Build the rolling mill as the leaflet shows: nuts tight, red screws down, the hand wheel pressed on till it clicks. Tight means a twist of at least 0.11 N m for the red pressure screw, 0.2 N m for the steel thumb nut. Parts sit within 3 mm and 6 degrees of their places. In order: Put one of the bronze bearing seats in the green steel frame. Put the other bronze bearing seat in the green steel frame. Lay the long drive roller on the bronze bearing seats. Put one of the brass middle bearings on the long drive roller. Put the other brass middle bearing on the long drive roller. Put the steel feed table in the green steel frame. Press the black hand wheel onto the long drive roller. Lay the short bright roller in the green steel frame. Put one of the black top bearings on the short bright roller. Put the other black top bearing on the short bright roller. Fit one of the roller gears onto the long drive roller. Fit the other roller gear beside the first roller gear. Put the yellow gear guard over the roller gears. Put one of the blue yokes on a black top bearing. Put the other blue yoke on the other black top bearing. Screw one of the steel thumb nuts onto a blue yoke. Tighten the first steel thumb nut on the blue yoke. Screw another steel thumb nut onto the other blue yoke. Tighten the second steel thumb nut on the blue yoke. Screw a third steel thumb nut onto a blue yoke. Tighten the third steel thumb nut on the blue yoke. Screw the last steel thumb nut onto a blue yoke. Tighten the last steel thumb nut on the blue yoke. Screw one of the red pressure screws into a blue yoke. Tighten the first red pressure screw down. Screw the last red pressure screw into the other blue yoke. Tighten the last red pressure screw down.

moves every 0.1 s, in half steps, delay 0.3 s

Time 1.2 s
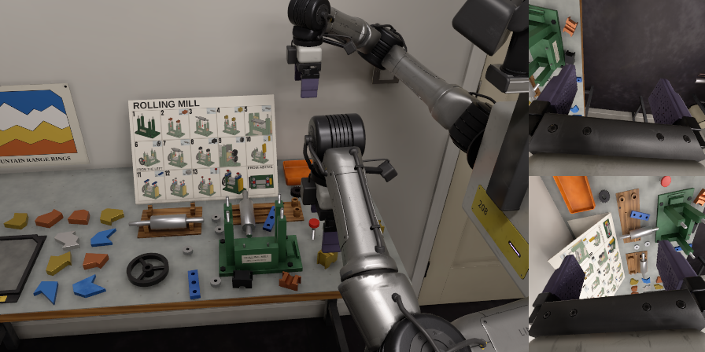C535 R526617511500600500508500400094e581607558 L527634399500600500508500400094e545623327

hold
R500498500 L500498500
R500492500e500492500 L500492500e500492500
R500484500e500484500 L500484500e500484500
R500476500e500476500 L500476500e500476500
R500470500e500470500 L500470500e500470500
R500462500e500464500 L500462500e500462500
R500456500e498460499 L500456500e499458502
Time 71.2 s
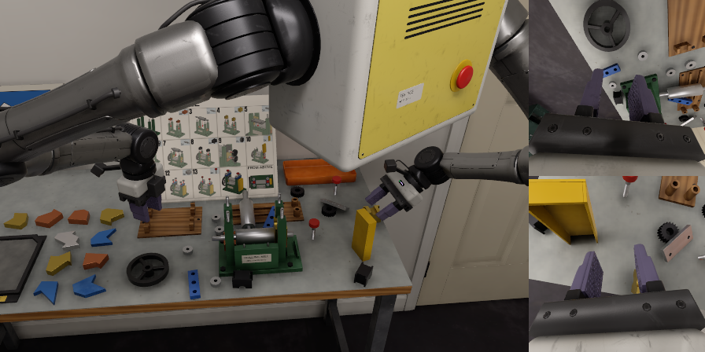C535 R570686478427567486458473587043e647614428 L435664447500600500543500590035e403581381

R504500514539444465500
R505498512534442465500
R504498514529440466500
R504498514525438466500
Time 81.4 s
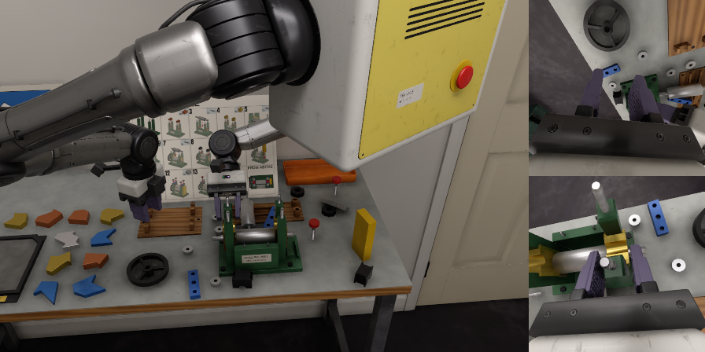C535 R478677461506563423400500493036e551619504 L435664447500600500543500590035e403581381

R612520558528522488535e614480559
R614522559529524489500
R612522558527526490500
R613522556526528492500
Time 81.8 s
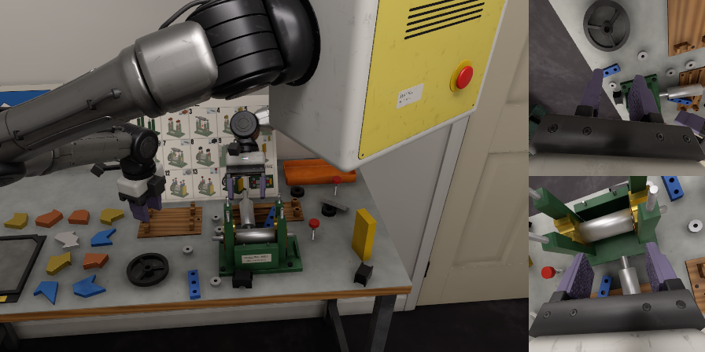C535 R492675475502572431400506503072e564615516 L435664447500600500543500590035e403581381

R612522558526528494500
R612522558526528494500
R612522558525528496500e609462503
R610522557524528498500e603458498
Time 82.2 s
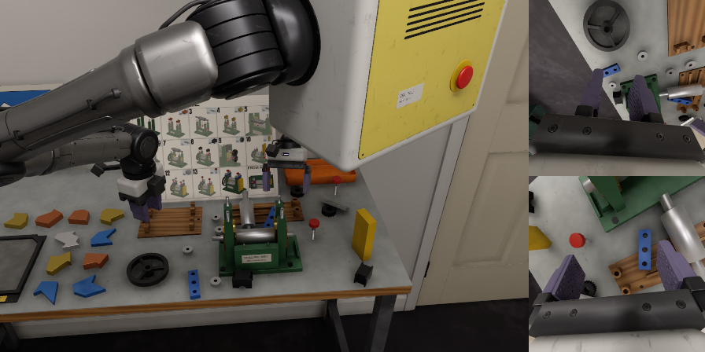C535 R514679487495584446403509523094e591610525 L435664447500600500543500590035e403581381

R600524551522528499500e589464489
R583528541516524500500
R548536525509514501500
R517538510504504500500
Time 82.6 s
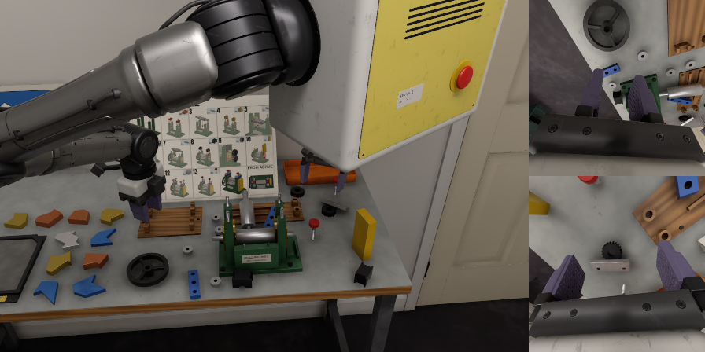C535 R539684500488593466411505545094e616601525 L435664447500600500543500590035e403581381

R502524501
hold
hold
hold
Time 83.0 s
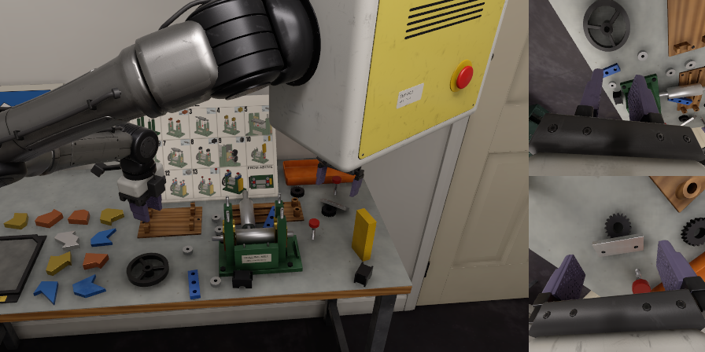C535 R550692506484595475417500555094e624599522 L434664447500600500543500590035e403581381

R497514501499500502500
R499530502498498503500
R500540500
R500542500
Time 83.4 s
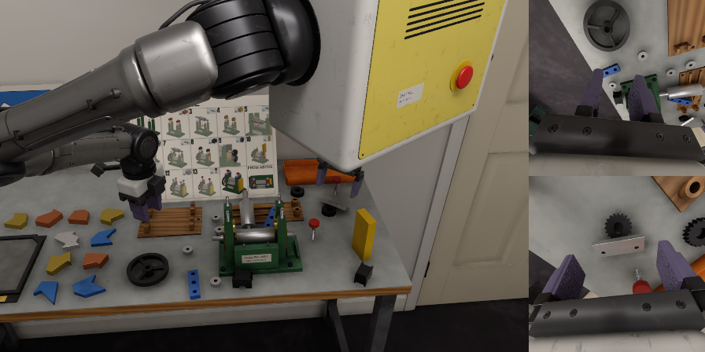C535 R551692506484596475417500555094e624600522 L435664447500600500543500590035e403581381

R500540500499500502500
R502532501
R502518501500500500500
hold
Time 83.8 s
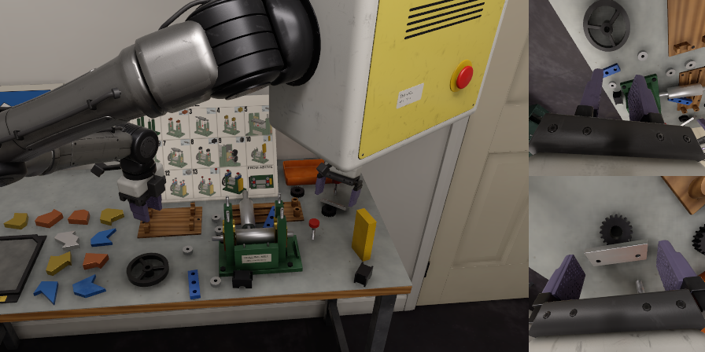C535 R550701506483595474416500554094e621604520 L435664447500600500543500590035e403581381

R500500500
hold
R500500500500500500460
R500500500500500500460
R500500500500500500460
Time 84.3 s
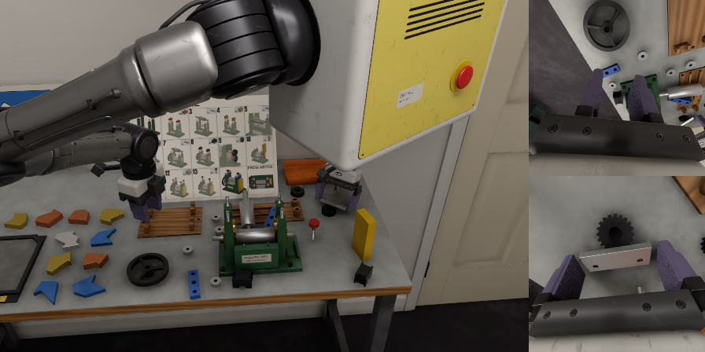C535 R550704506482595474416500554094e620606519 L435664447500600500543500590035e403581381

R500500500500500500460
R500500500500500500460
R500500500500500500490
R500500500500500500490
R500500500500500500490
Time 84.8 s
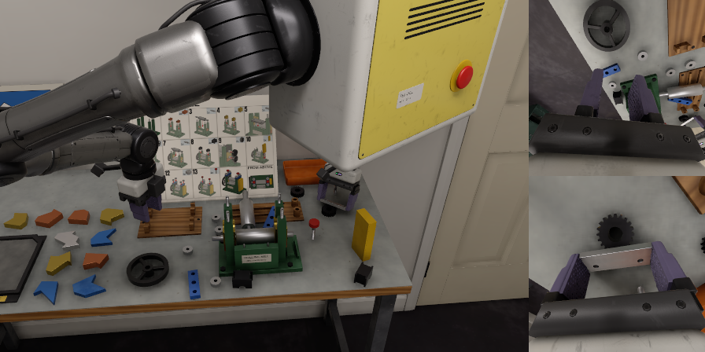C535 R550704506482595474416500554080e620606519 L435664447500600500543500590035e403581381

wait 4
R500484500
R501466498502498501500
R504452498507484504500e519470516
R508448491511468509500
R514464485518454513500
R519488479524442514500
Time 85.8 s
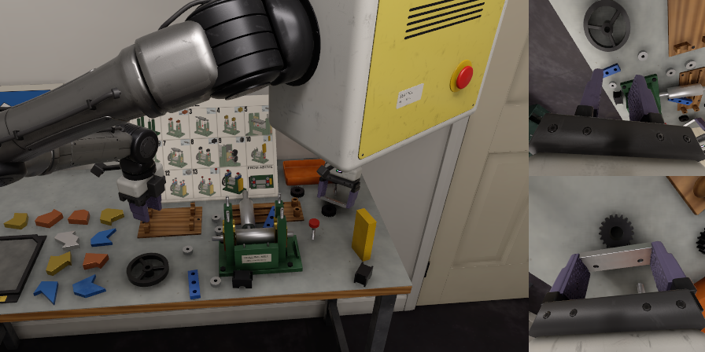C535 R551701506482595474416499554080e622604520 L435664447500600500543500590035e403581381

R518500478529436514500
R519502479530434513500
R519502479527434509500e504494500
R519504479527434509500e502496501
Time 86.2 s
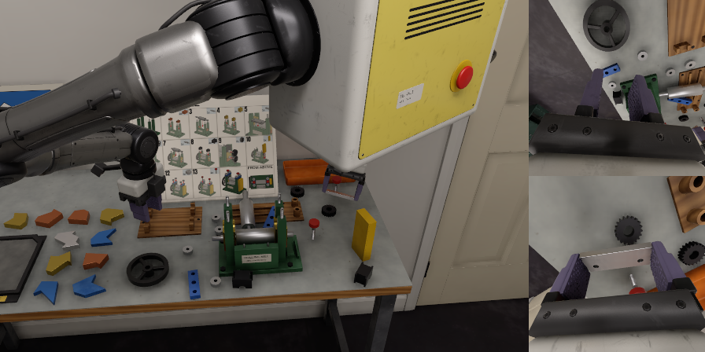C535 R553693503482597481403486522080e626599522 L435664447500600500543500590035e403581381

R517502480528434507500e503498499
R520502477528436504500e504502498
R519502479530436501500e502502497
R519504479530436501500e499504497
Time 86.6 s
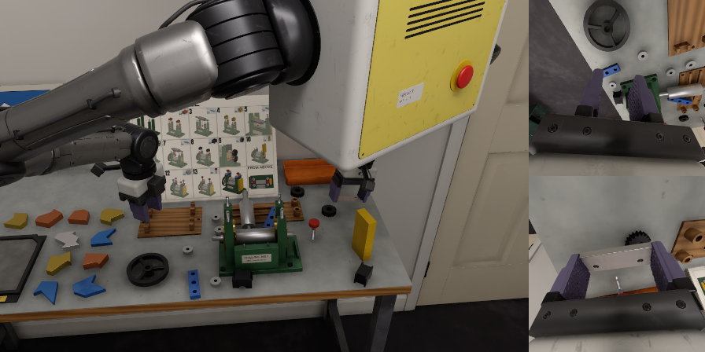C535 R558694498480598493408479468080e628598521 L434664447500600500543500590035e403581381

R517516480526440499500
R515528483523448497500
R508534491515470497500
R504532498505490499500
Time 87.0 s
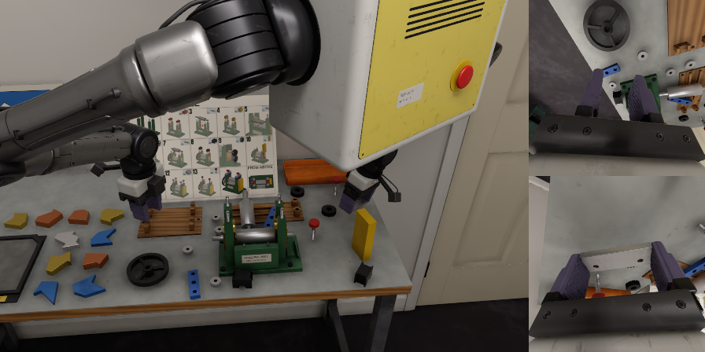C535 R562695493478597505436490424080e628599521 L435663447500600500543500590035e403581381

R500520500
hold
hold
hold
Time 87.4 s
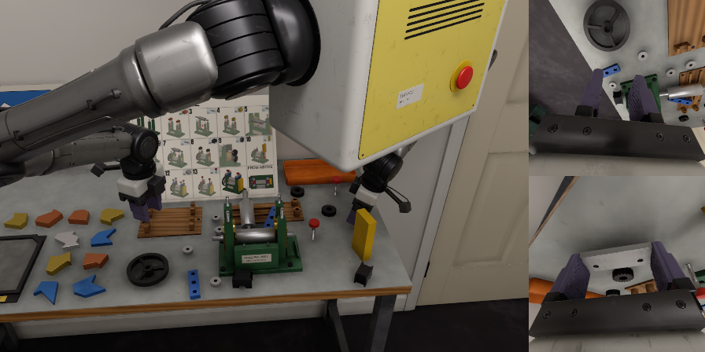C535 R564701491478597511457500410080e626603519 L435664447500600500543500590035e403581381

R501504498
R501512498499500502500
R501516498
R501514498
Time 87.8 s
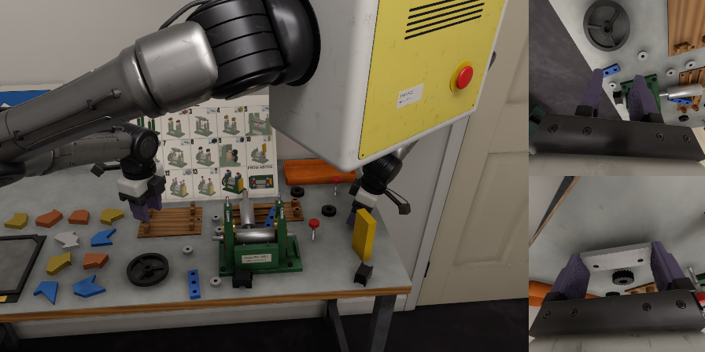C535 R564703491478597511457500410080e625603519 L435664447500600500543500590035e403581381

hold
hold
hold
hold
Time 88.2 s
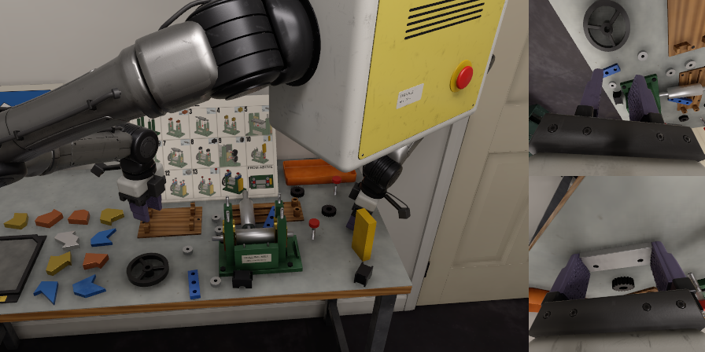C535 R564706491477597510457500410080e625605517 L435664447500600500543500590035e403581381

R500500500500500500514
R499500502500500500506
R500500500
hold
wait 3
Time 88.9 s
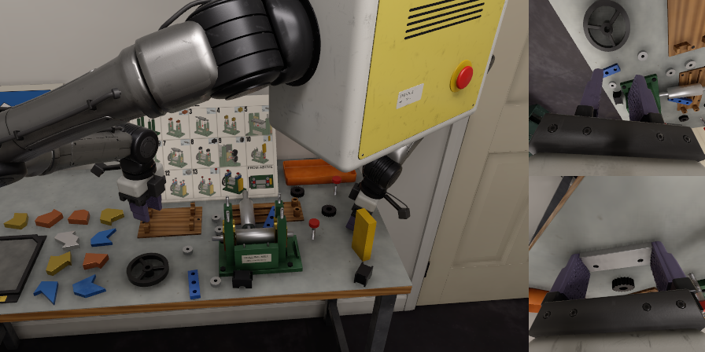C535 R564706491477597510457500410084e625605517 L435664447500600500543500590035e403581381

hold
R493500505494500487509
R483502509489500475500
R476504514488500470500e432500534
R482508508487500471500
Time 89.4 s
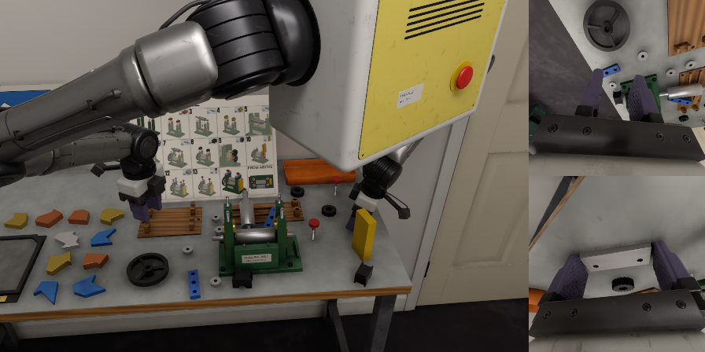C535 R564706490479597510457500410086e625605517 L435664447500600500543500590035e403581381

R487506506492500482500
hold
hold
hold
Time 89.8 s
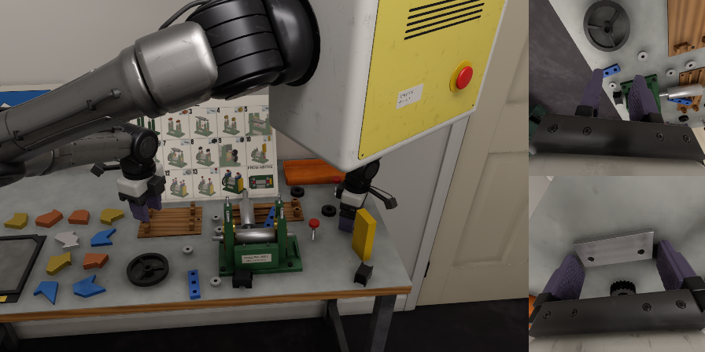C535 R560707493498600501457500410094e613605523 L434664447500600500543500590035e403581381

R500500500500500500460
R500500500500500500460
R500500500500500500460
R500500500500500500460
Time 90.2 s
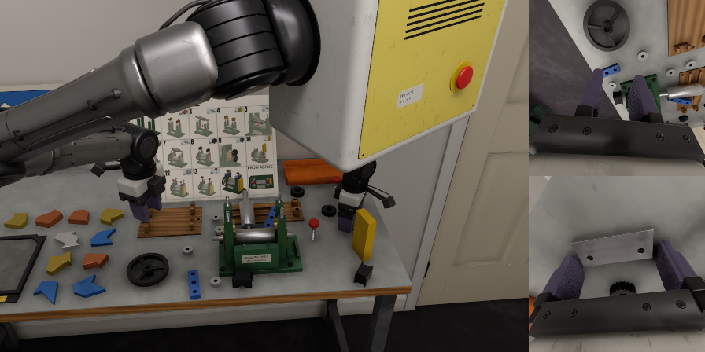C535 R560707493500600501457501410094e611606524 L435664447500600500543500590035e403581381

R500500500500500500460
R500500500500500500490
R500500500500500500490
R500500500500500500490
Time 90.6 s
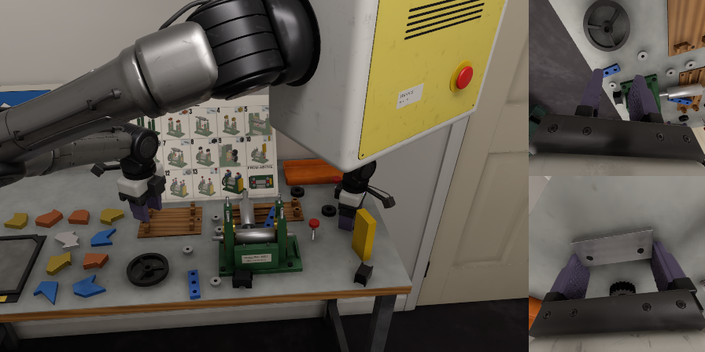C535 R560707493500600500457500410080e611606524 L435664447500600500543500590035e403581381

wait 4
R500482500
R498462499
R494440499500494500500
R486420492500488500500e507462525
R469404482498476499500
R452398475498464499500
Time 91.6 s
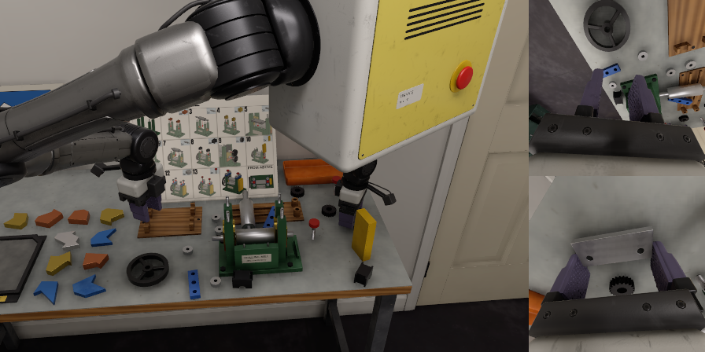C535 R560703493500600501457500410080e612604525 L435664447500600500543500590035e403581381

R446396469500458500500
R446396466500456500500e442474531
R442400464498452499500e424474532
R435404460498448499500e408476527
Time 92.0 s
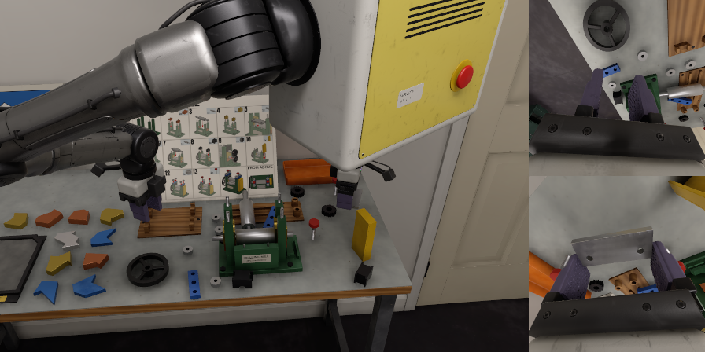C535 R553683489500600500474500403080e611596531 L435664447500600500543500590035e403581381

R430422450500440500500e386484517
R423442441500432500500e366488508
R422464436500426500500
R424482435500426500500
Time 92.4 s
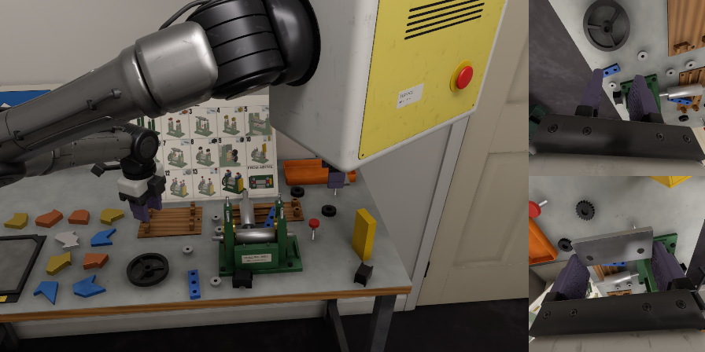C535 R541661481500600500510500401080e595591537 L435664447500600500543500590035e403581381

R426494432498426499500
R424498432500426500500
R424498432499426502500
R425500433499426502500e385476447
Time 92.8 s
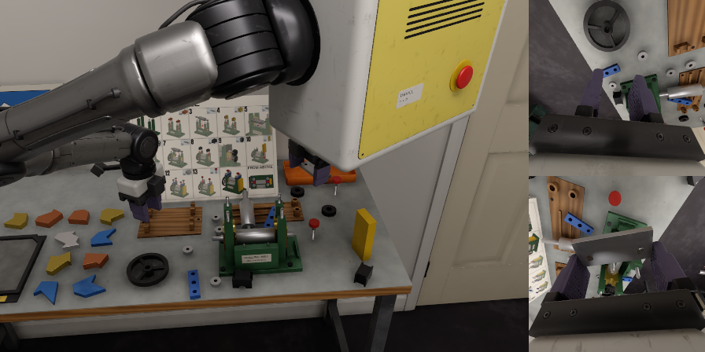C535 R524652468500600500561500421080e565589536 L435664447500600500543500590035e403581381

R425514433500426500500
R429530435500430500500
R449564452499448502500
R470594471499468502500
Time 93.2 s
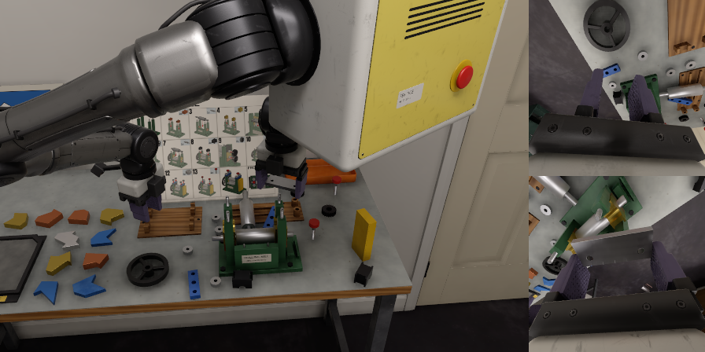C535 R507653453500600500594500467080e538586525 L435664447500600500543500590035e403581381

R488604489500486500500
R497596498
R501574503
R503546502e519534488
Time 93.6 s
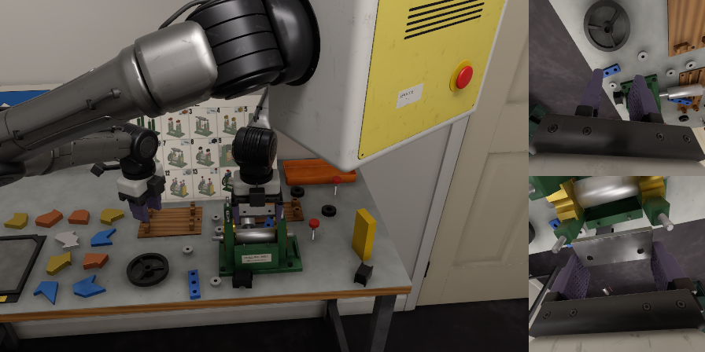C535 R496666442500600500600500507080e525590512 L435664447500600500543500590035e403581381

R502522501
hold
hold
hold
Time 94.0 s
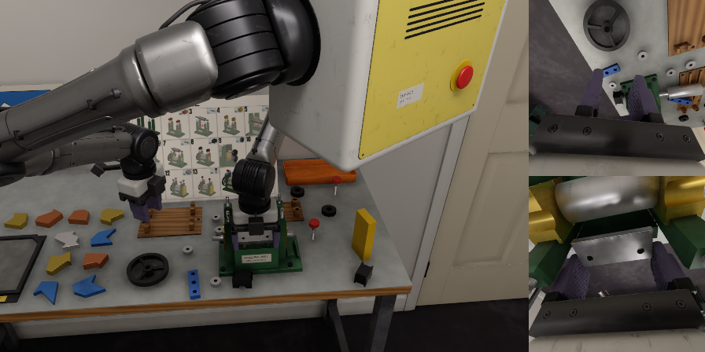C535 R495683441500600500600500508080e528599506 L435664447500600500543500590035e403581381

R502506501
R501512503
R502514501500498500500
R502514501
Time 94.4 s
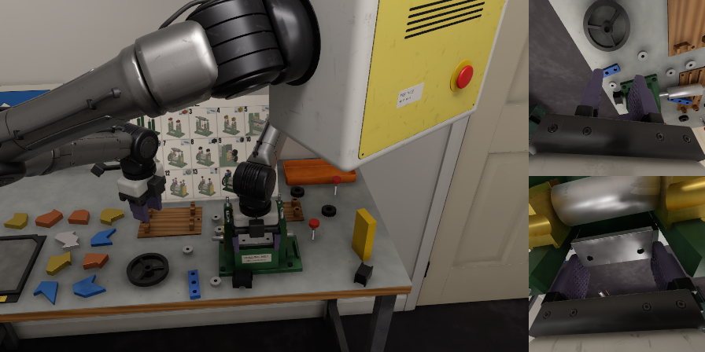C535 R495684441500600500600500508080e528600506 L435664447500600500543500590035e403581381

hold
R500502500
hold
hold
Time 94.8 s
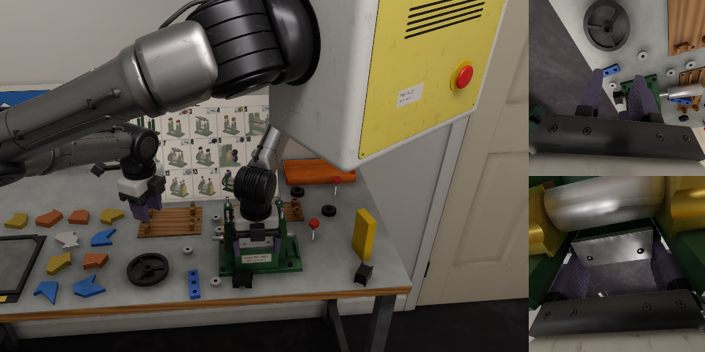C535 R495687442500600500600500509080e529602505 L435664447500600500543500590035e403581381

R500500500500500500514
R500500500500500500506
hold
hold
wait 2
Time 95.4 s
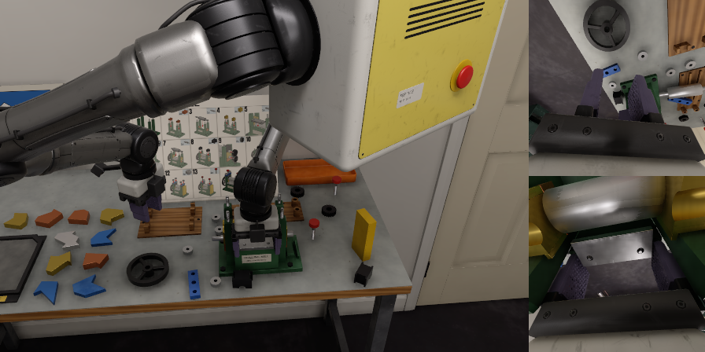C535 R495687442500600500600500509087e529602505 L435664447500600500543500590035e403581381

hold
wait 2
R500482500 L500508496500488500491
R500460500 L501520491500474500500
R499432502 L500534484500458500500
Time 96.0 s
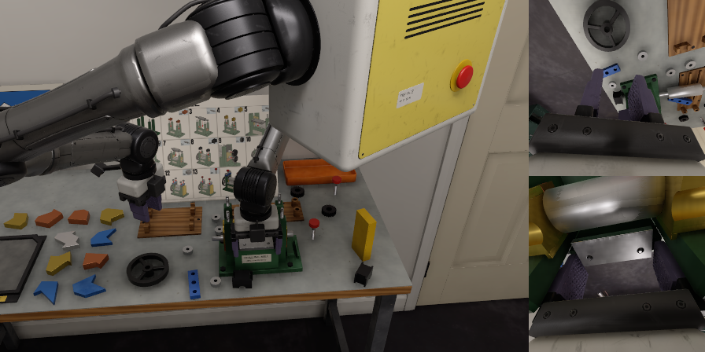C535 R495687442500600500600500509086e529602505 L435664447500600500543500590035e403581381

R499408502 L501544478500442500500
R500390500 L502550473500434500500
R504382505 L503554474502430501500
R516388528e501428549 L502556473502430501500
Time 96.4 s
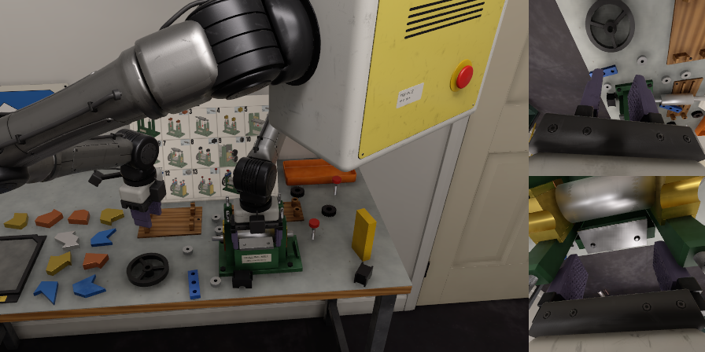C535 R495678442500600500600500509086e528598508 L435668445500600500525500597031e404584379

R533404554 L503556474500430500500e515528486
R551438580 L504558477500436500500
R563472599 L502558480500448500500
R569492607 L503550488500470500500
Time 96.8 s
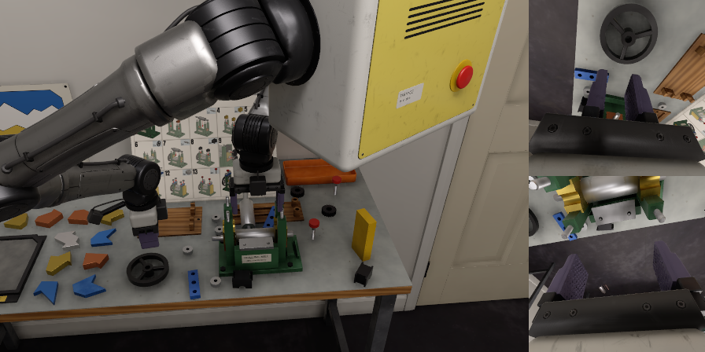C535 R497653444499600500600501509086e526584517 L435680439500600500473500596026e408591375

R567498611 L500538496500488500500
R567500611 L500520500
R568502609
R568504606
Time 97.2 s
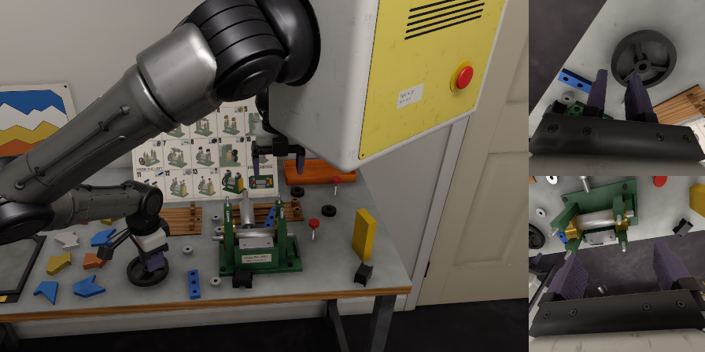C535 R510645464500600500600500509086e544573534 L436692435500600500439500579026e412597374

R568506606 L500500500
R566516605e634480513
R564528604e638508497
R563542599e623516488
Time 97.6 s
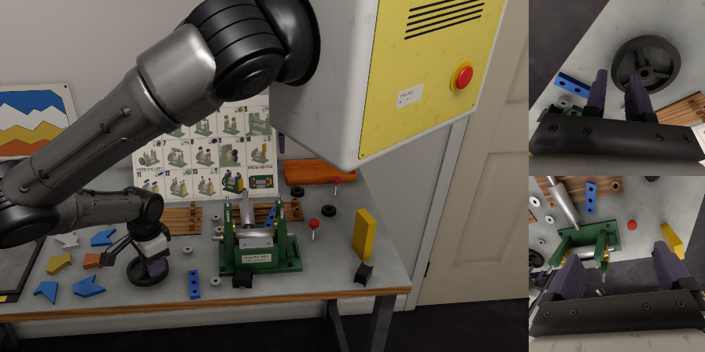C535 R524645489500600500600500509086e571563546 L436694435500600500438500578026e413598374

R560554595e596520482
R555556588e577520480
R550552578
R536540558
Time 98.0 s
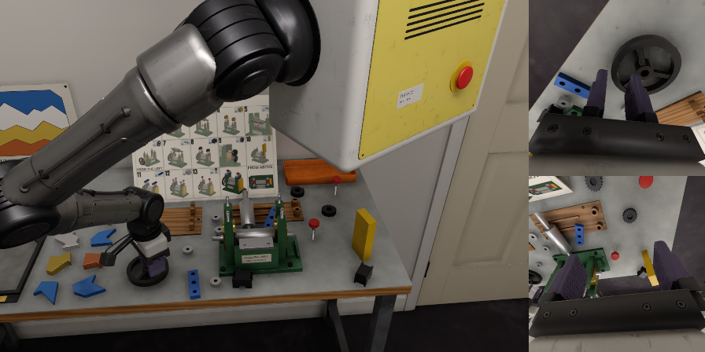C535 R537650509500600500600500509086e600563546 L436695435500600500438500578026e413599374

R523526536
R510510515
R502502504
hold
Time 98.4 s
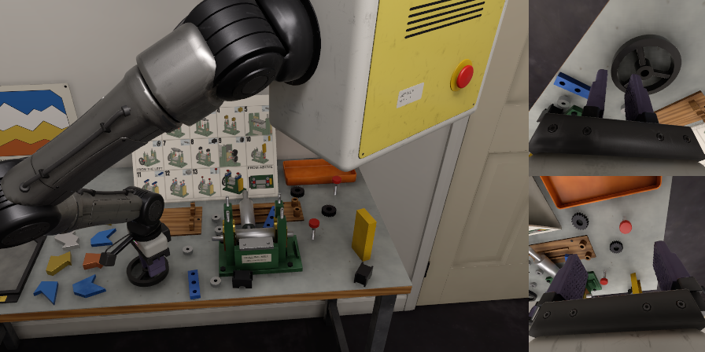C535 R549662528500600500600500509086e612566542 L436695435500600500438500578026e413598374

hold
L499514497500502500500
L499530497500504500500
L501540498500504500500
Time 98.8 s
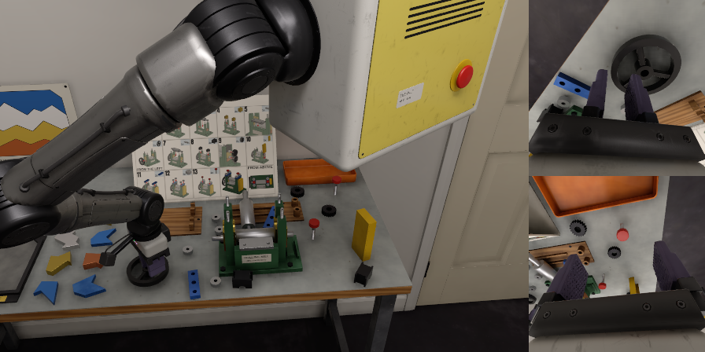C535 R551663530500600500600500509086e613566542 L436695435500600500438500578026e413598374

L501542498
L499538497500502500500
L500532500
L499518502
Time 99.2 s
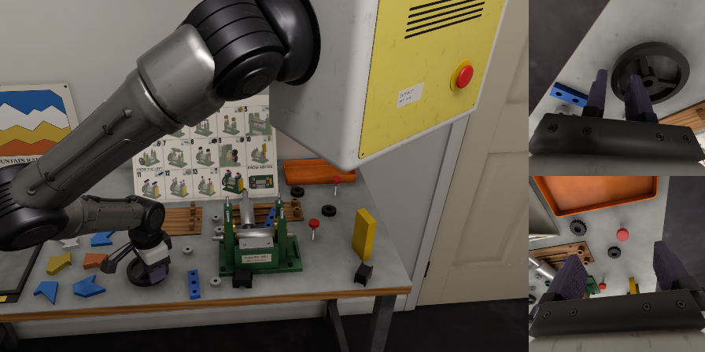C535 R551663530500600500600500509086e613566542 L436701434500600500440500580026e414601376

hold
hold
L500500500499500502474
L500500500
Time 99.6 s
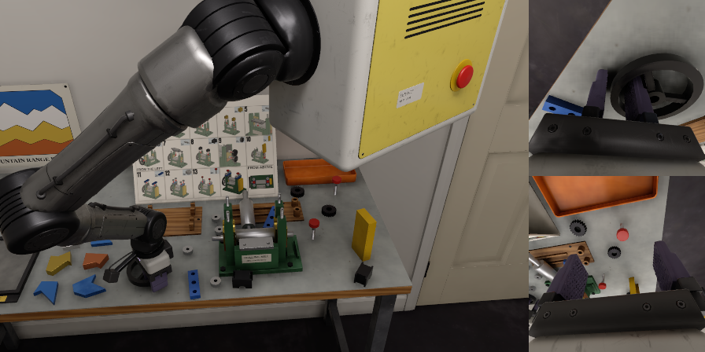C535 R551663530500600500600500509086e613566542 L436707434500600500440500580026e417605378

hold
hold
hold
hold
hold
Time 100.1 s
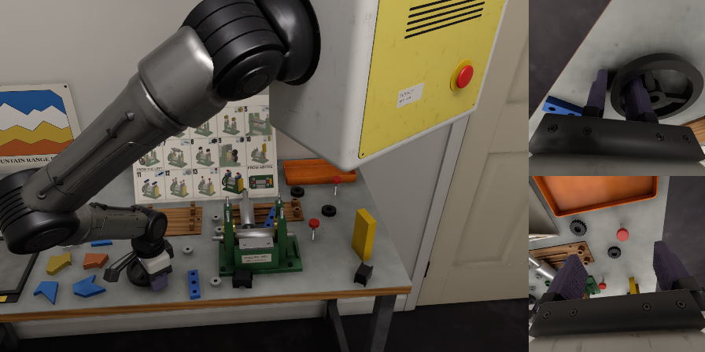C535 R551663530500600500600500509086e613566542 L436707434500600500441500580024e417605378

hold
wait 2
L500484500
L500466500501498498500
L504446505501492491500
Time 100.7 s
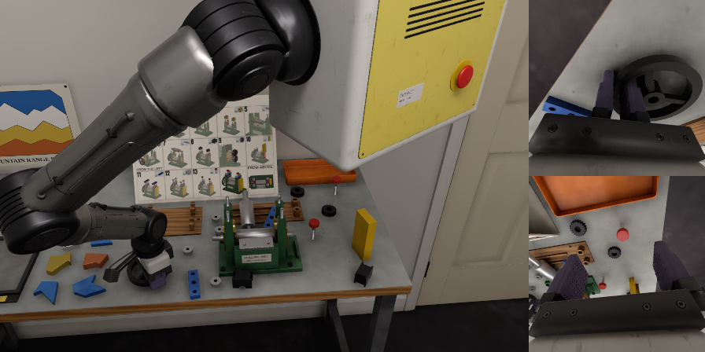C535 R551663530500600500600500509086e613566542 L435707434500600500440500580013e417605378

L510430510501482482500
L519430518499468467500
L527442525495458453500
L530454529492454449500
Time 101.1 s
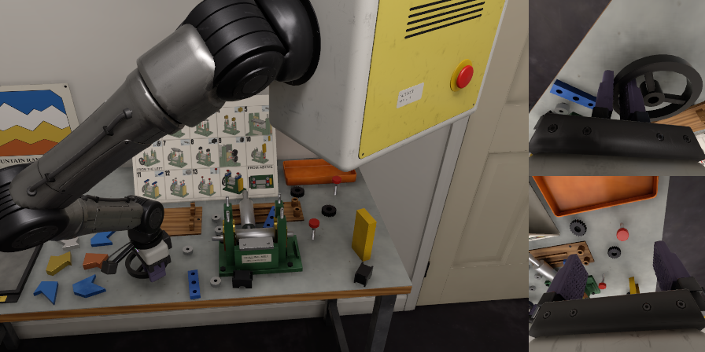C535 R551663530500600500600500509086e613566542 L436700434502600500438502579013e414601375

L529464530489454447500
L530472529483454446500
L531478530478456446500
L530484529473460447500
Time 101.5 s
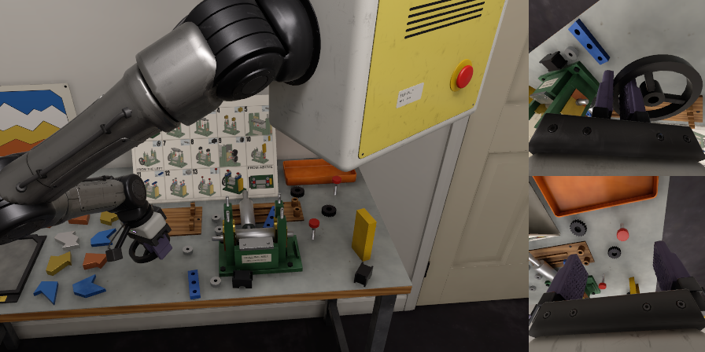C535 R551663530500600500600500509086e613566542 L442686440537593502421530554013e412596373

L528486528470464448500e514528531
L527488529468468447500
L525490528466470448500
L528490528462474446500
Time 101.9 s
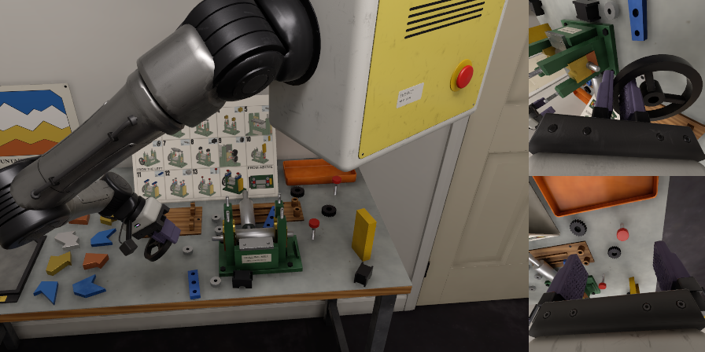C535 R551663530500600500600500509086e613566542 L448681446570571504429568519013e414601377

L526492527459480446500
L523494527458484445500
L523496527457488447500
L527504525462492455500
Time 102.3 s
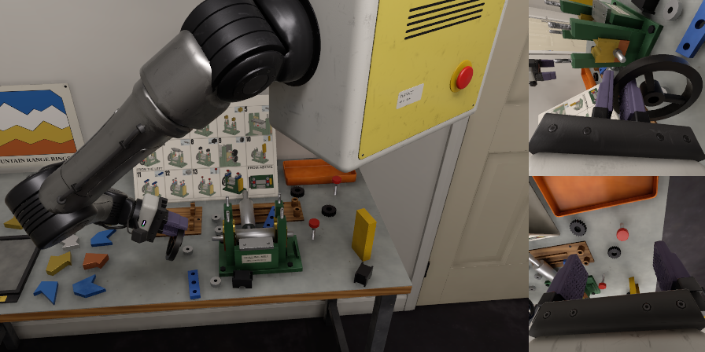C535 R551663530500600500600500509086e613566542 L454679453592539507462591484012e419609385

L529514522470496464500
L532514512483500481500e533518538
L532506505e509504508
L516500500500500500500
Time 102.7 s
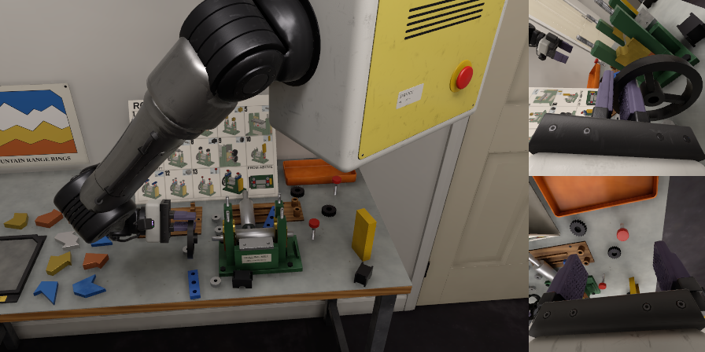C535 R551663530500600500600500509086e613566542 L460679458600505508499589454012e430618398

L505500499
hold
hold
L507500500
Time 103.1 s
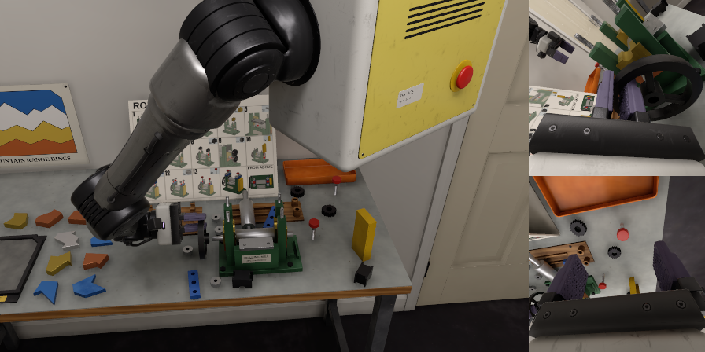C535 R551663530500600500600500509086e613566542 L465680459600500508504587450012e435621403

L514500499
L519502499497500501500
L518500501
L520500502500500500500
L520500502
